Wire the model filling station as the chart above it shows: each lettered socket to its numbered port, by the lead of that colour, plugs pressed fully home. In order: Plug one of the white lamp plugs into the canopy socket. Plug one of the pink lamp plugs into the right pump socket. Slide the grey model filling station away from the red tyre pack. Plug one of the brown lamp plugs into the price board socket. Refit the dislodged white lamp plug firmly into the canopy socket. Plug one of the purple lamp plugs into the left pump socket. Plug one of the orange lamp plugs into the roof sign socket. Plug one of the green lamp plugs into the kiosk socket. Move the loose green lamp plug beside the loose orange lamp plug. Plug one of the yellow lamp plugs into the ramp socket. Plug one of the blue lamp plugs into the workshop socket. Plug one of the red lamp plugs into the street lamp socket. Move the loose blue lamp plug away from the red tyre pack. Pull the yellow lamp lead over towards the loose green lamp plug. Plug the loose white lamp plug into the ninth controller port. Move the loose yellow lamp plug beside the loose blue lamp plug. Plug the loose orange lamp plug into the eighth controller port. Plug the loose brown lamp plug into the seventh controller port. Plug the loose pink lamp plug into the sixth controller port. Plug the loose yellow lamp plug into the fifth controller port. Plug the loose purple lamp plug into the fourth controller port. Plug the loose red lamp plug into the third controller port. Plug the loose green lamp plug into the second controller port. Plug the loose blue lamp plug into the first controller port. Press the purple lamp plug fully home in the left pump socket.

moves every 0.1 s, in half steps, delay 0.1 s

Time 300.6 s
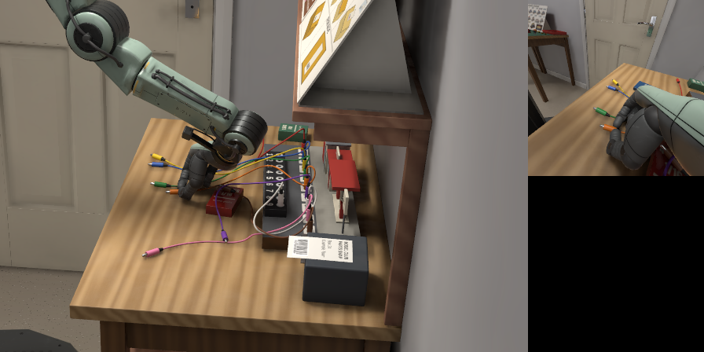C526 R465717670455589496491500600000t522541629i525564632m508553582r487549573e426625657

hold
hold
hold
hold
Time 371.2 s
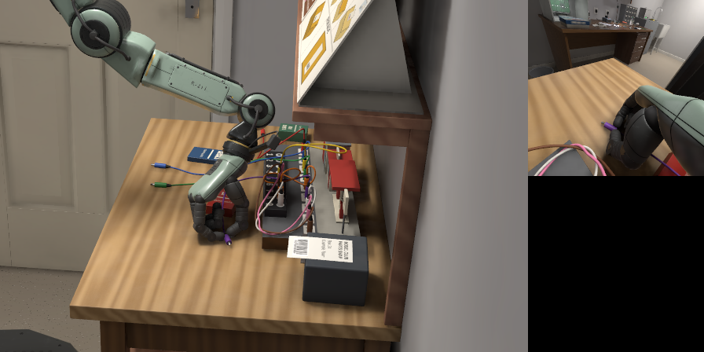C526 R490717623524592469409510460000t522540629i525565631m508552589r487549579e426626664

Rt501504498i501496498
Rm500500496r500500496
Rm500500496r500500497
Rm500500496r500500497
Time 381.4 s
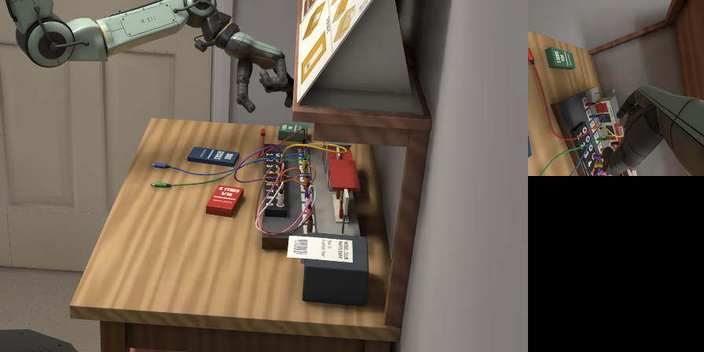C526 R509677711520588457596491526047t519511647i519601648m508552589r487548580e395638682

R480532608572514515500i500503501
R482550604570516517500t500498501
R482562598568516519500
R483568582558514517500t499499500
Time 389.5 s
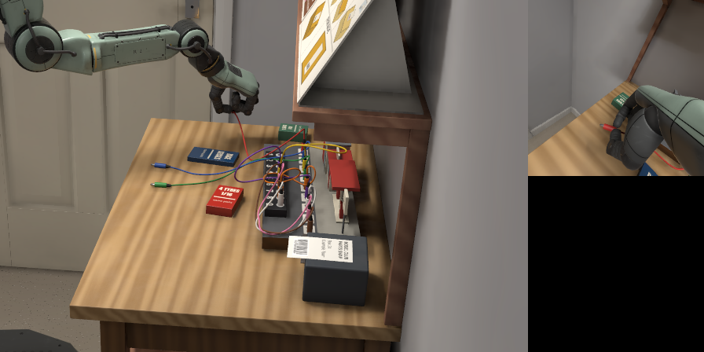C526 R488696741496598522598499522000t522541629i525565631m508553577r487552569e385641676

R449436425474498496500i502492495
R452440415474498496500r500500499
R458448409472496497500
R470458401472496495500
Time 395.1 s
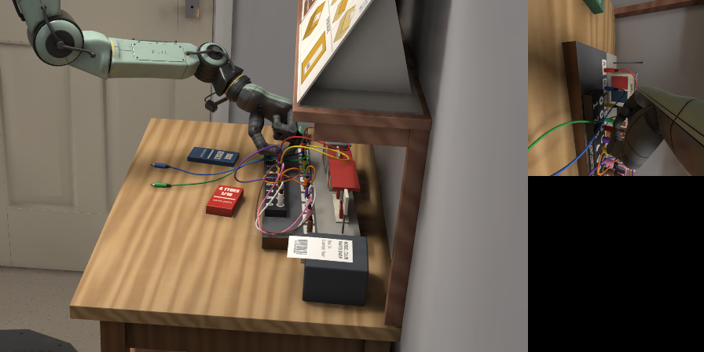C526 R519698683524564427595500531000t522542629i525565632m508554576r487552568e400637680

R496510500
R496512498
R494516496
R494518496
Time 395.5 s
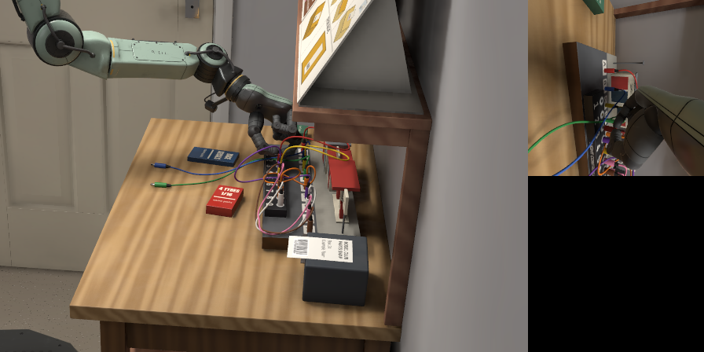C526 R519698684524564427595500532000t522542629i525565632m508554576r487552568e400637681

R494522496
hold
R496516496
hold
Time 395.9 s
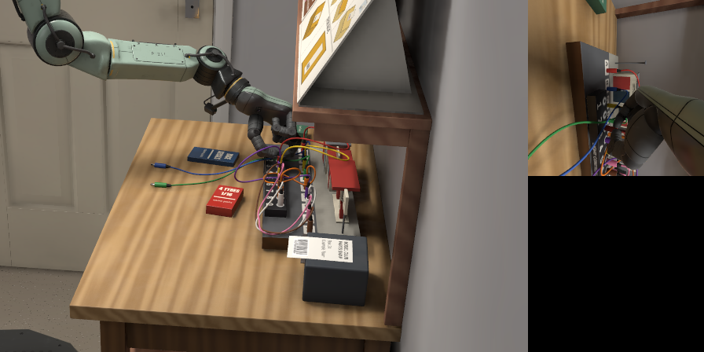C526 R519700683524564428595500532000t521542629i525565632m508554576r487552568e400637681

hold
R498508498500500500500t502511495i502488493
R500502498t500499500i500499500
R500500498i500501500
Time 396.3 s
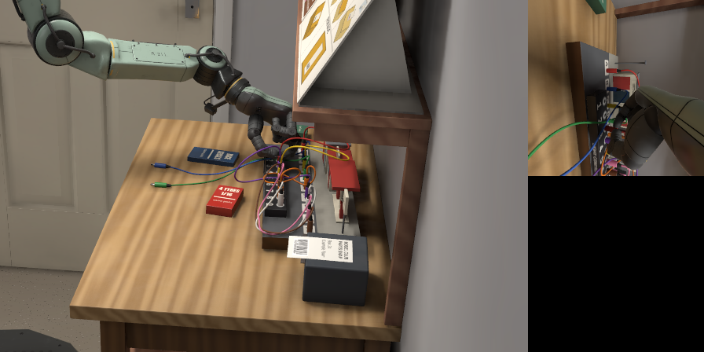C526 R519700684525565428595499532000t521542629i525565632m508554576r487552568e400637681

R500500500t500499500
R498494504t500499500i500502500
R496486508t500498500i500502500
R494480514t500495500i499506499m500499503r500499502
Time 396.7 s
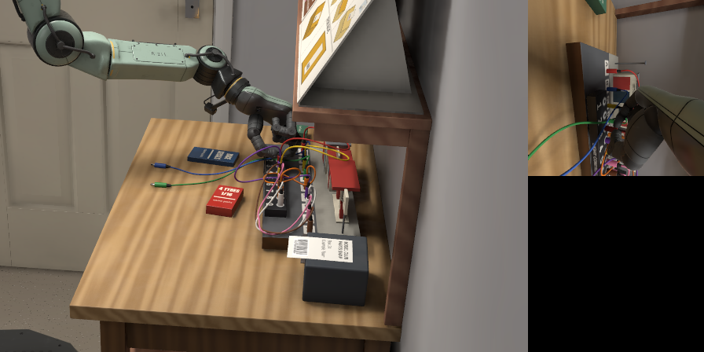C526 R518699684524565428595500532001t521541629i525566632m508554576r487552568e400637681

R494474520t501492501i499510499m500499507r500498506
R492466526t501490502i498511499m500500507r500499506
R491460532t501490501i499511499m500500507r500499507
R489454536t501492499i499509499m500500506r500499506
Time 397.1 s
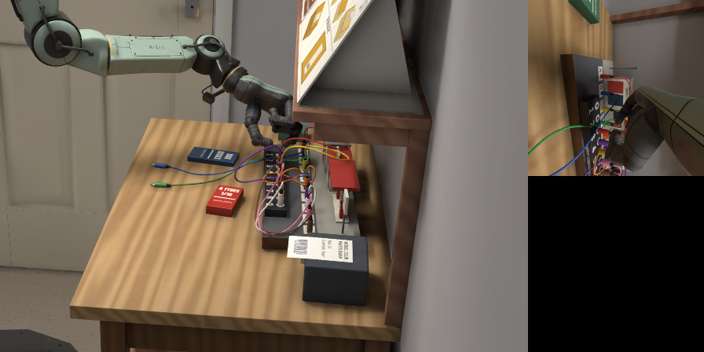C526 R517693688525565428595499532012t521533630i523576631m508553582r487550573e398637681

R487450536502500500500t500496499m500499505r500498505
R474458518510492504500t500500499
R460468501518482508500m500500502
R456482487524476512500t500502499
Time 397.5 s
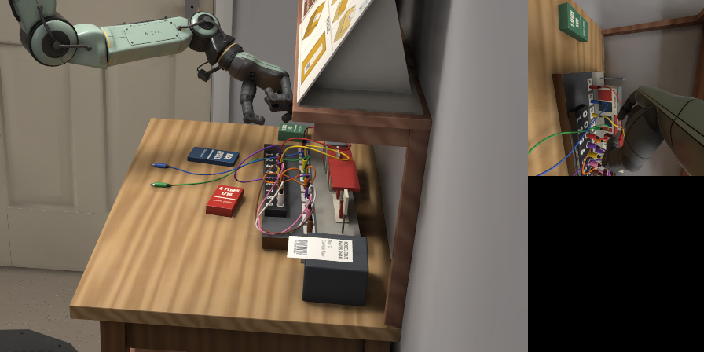C526 R512683695527569432593499536023t522527629i522585630m508552589r487548579e391639679

R460492483526474514500t500501500
R462498481526474514500
R464504481524474516500
R466506481524474518500
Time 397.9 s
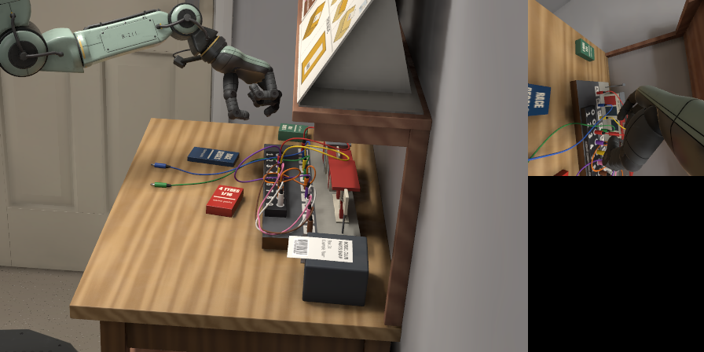C526 R503681693531583453584500554022t522528629i522585630m508553590r487548580e380641671

R466508479524474520500
R464512477524472520500
R464516477524472522500
R459520473525468528500
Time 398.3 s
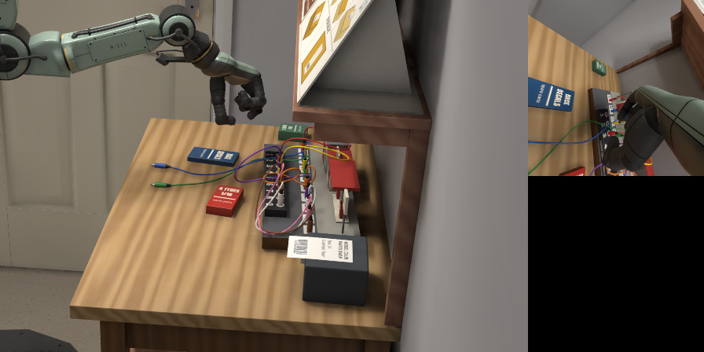C526 R496683690527592472572499569022t522528629i522585630m508553590r487548580e377642669

R455526471525462536500
R451532467527458540500
R449538465525456544500
R449540467519458546500
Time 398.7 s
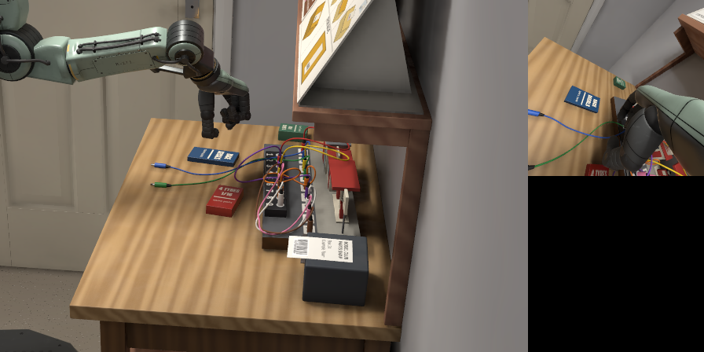C526 R485689685508600496550500587022t522528629i522585630m508553590r487548580e384641667

R453540471515462544500
R456540475511464542500
R460540479507468538500
R462540481505470536500
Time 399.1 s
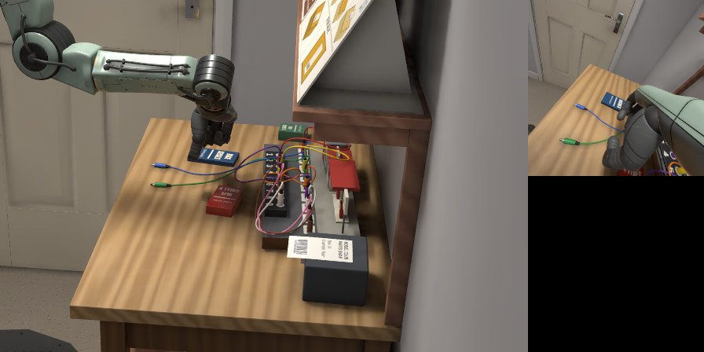C526 R473698679477597506522499598022t522528629i522585630m508553590r487548580e401637662

R466538485503476530500
R470534491500484520500
R480524494500492510500
R490512496
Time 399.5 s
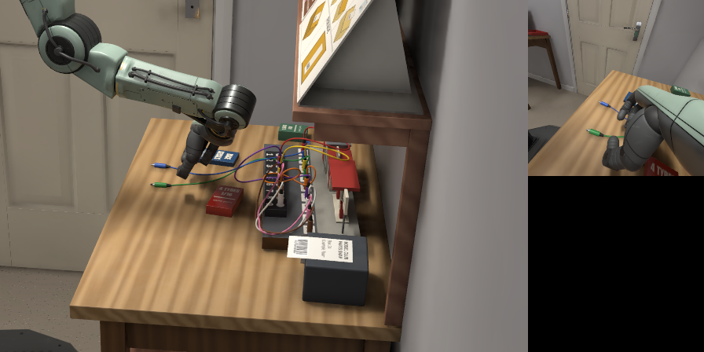C526 R464706676456590502504499600022t522528629i522585630m508553590r487548580e412633660

hold
R500502500
hold
hold
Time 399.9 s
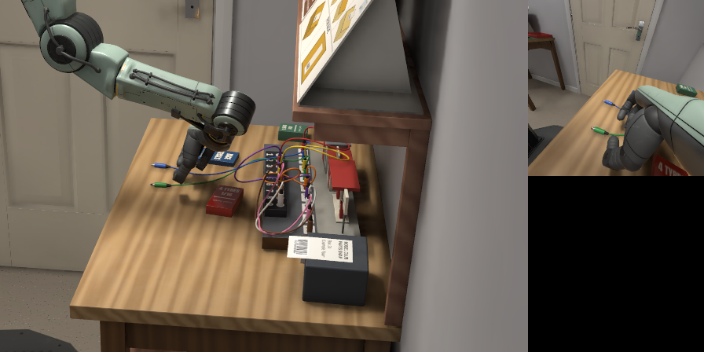C526 R463708675455589502503499600022t522528629i522585630m508553590r487548580e413633660

R488510502498498500500
R476522504t500504500i500496500
R472528507500498500500t500505500
R474528504500498500500i500495501
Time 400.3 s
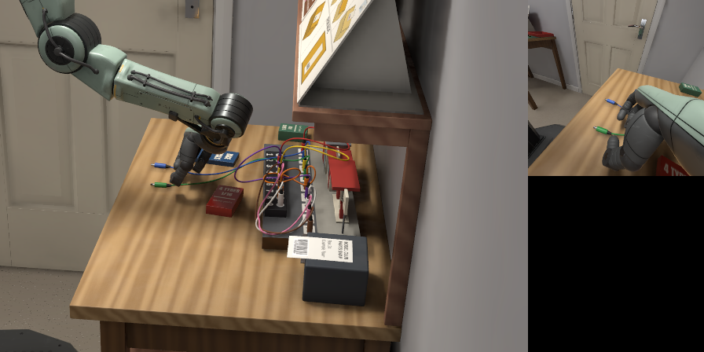C526 R461710676455589500502500600021t522528629i523584630m508553590r487548580e411633660

R482528502i500495501
R492528502t500501500i500495500
R498516500t500502500i501494500
R500504500t500503500i501494500
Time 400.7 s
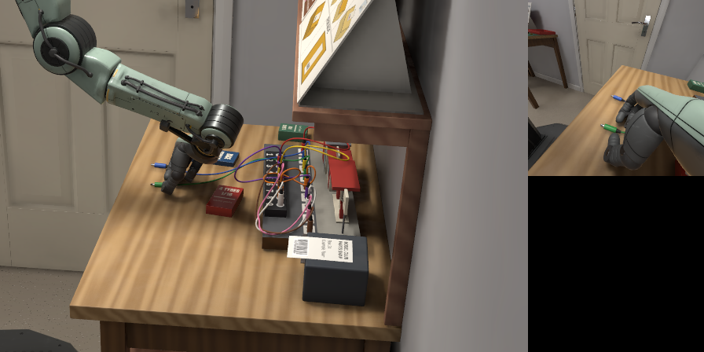C526 R457717676455589500501500600013t522533629i523578631m508553590r487548580e409634661

Rt501503500i501495500
Rt500504500i500494500
Ri500494500
Rt500503500i501494500
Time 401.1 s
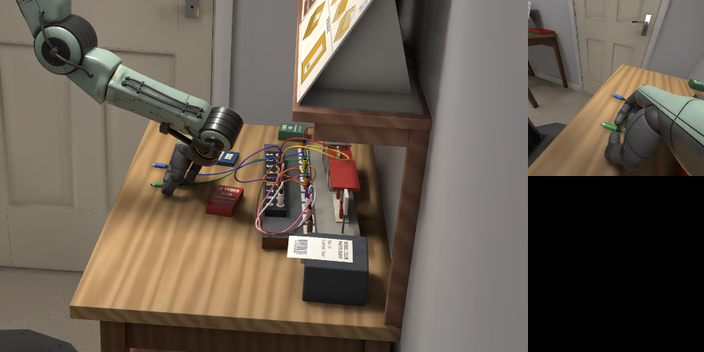C526 R457717676455589500501500600005t522537629i524570631m508553590r487548580e410634661

Rt500503499i501494499
Rt500504499
Rt500505500
Rt500501499
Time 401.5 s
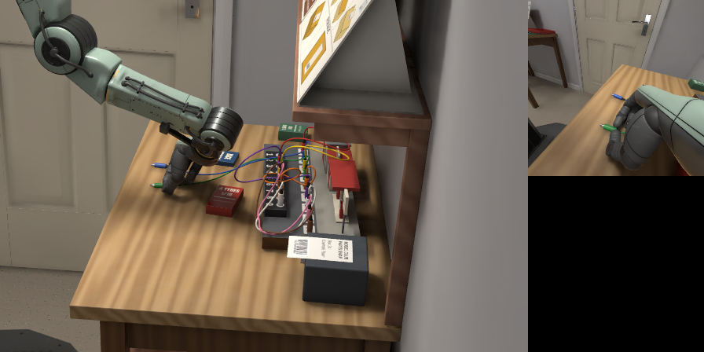C526 R457717676455589500501500600000t522540629i525564631m508553590r487548580e410634661

Rt501503498i501496497m500500496r500500497
Ri501496497r500500496
Rt501504499i501495498m500500496
Rt500504499m500500496r500500496
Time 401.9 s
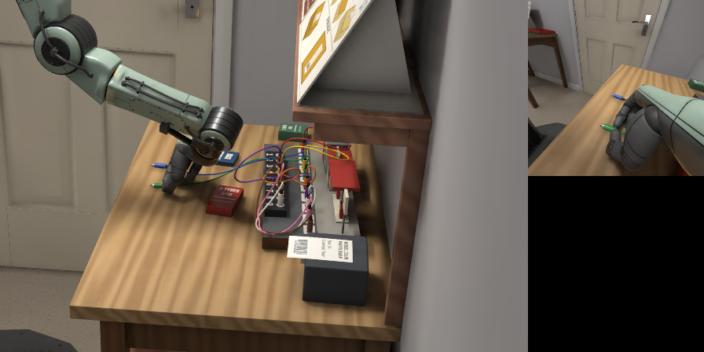C526 R457717676455589500501500600000t523540628i525564631m508553586r487548576e410634661

Rt500505498i501494497m500500496
R500496500t500507497i501493496m500500496r500500497
R500490498500502500500m500500496r500501497
R494478490500512500500i501492496m500500496r500501497
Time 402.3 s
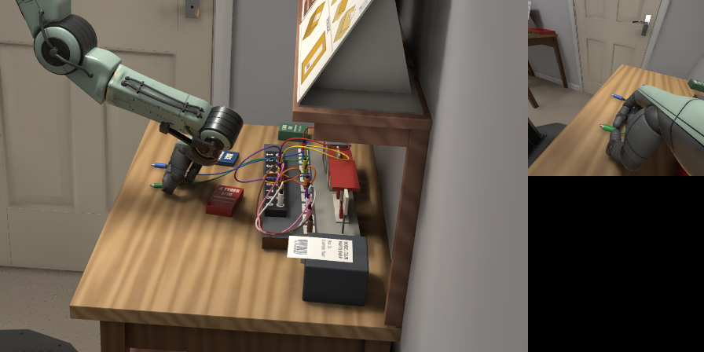C526 R457717676455589500501500600000t522540629i525564631m508553582r487548573e409634661

R486468480500524498500t501506498i501493497m500500497r500501497
R479460472498532496500i501494497m500501497r500501497
R475456468498538494500i501494496
R479454470498540492500t501507497i502493495r500502499
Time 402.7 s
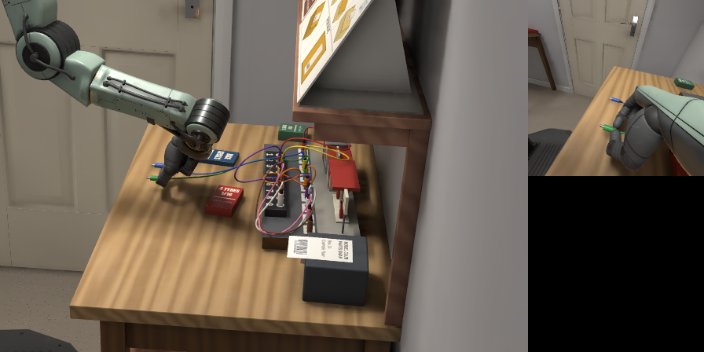C526 R454710673457590507517501599000t522540629i525563632m508553577r487550569e399638661

R488448474496538488500t501508497i502492495r499502499
R496440476492536486500t501509496
R498436478492536484500
R512434490488534478500
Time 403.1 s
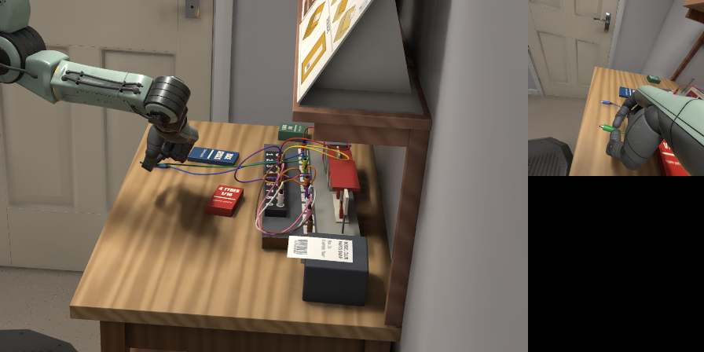C526 R452698667469594515545501589000t522541629i526564632m508554576r486552568e382641664

R530430503480532474500i501491494
R544428515475530470500
R554440525475530472500
R563458535476532476500
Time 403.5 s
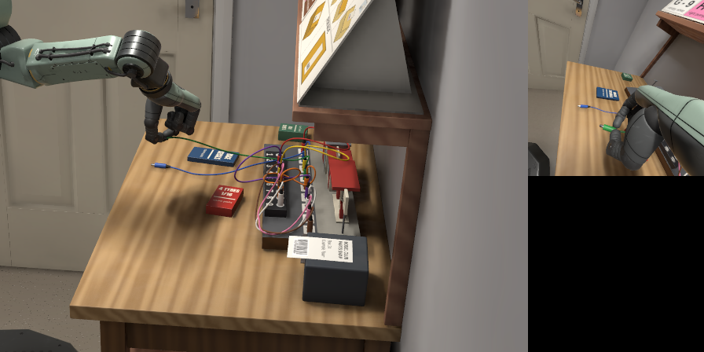C526 R459683666491599506566501575000t522541629i525564632m508554576r486552567e370642669

R567468541478532478500
R567478541478532480500
R567488541480530484500
R567492543480528484500
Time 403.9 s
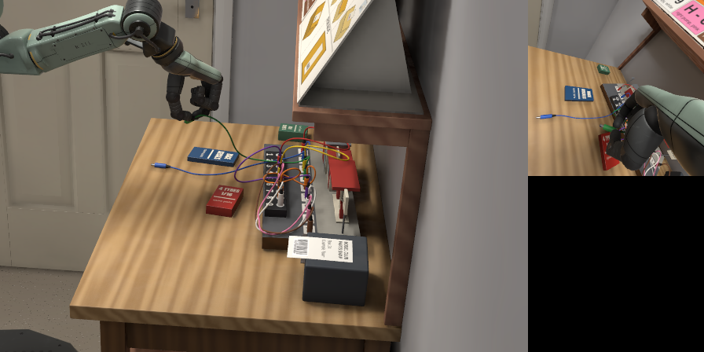C526 R474675674506599488583502556000t522541629i525564632m508554576r486552567e366642669

R573500545476526484500
R583510546472522485500
R589514546468516485500
R587518542464510483500
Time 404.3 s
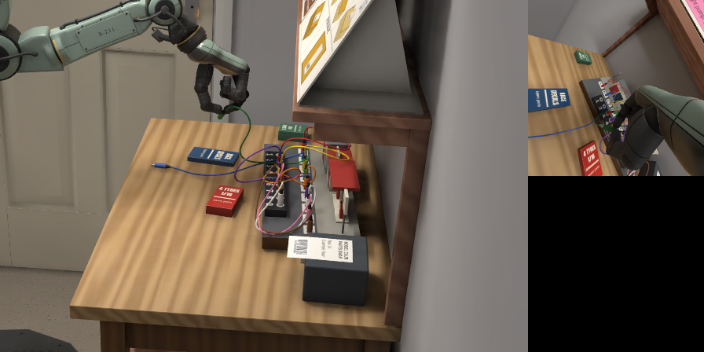C526 R490675682511594469592502538000t522540629i525564632m508554576r486552567e376642669

R583520536460506483500
R579522531458504483500
R566532521462502485500
R556542511468500489500
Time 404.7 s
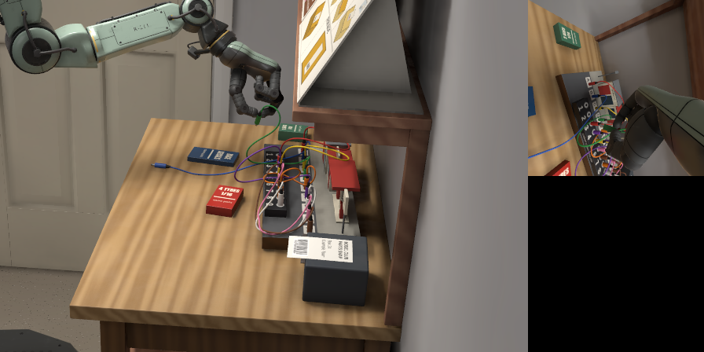C526 R509679689518579442595501531000t522540629i525564632m508554576r486552567e392639677

R544548503474498490500
R528548497484498494500
R514542492494498496500
R504526494498498498500
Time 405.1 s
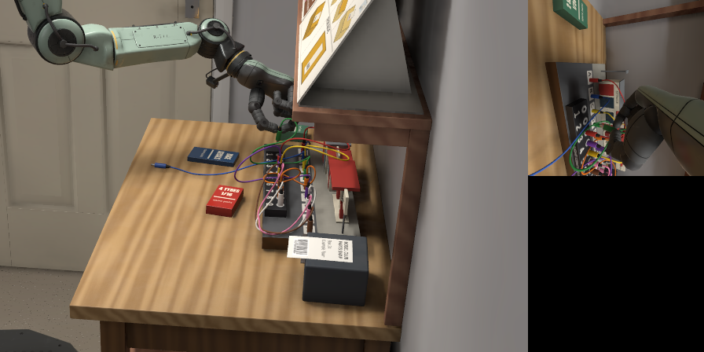C526 R519688690523565427595501530000t522540629i525564632m508554576r486552567e401636682

R500510498t501507497i501492495m500500499
Ri501493495
Rt501504499i501495497
Rm500500501r500499501
